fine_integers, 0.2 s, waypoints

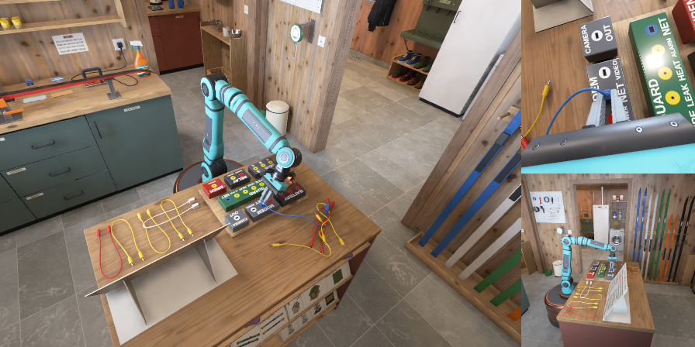R 664 170 81, 19 -48 -86, -93 -36 -1, 12. Base. Camera 1442 -65 979, -71 20 -67, 23 97 4
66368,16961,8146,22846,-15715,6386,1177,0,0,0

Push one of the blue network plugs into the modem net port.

66407,16907,8136,22843,-15708,6378,0,9,12,0
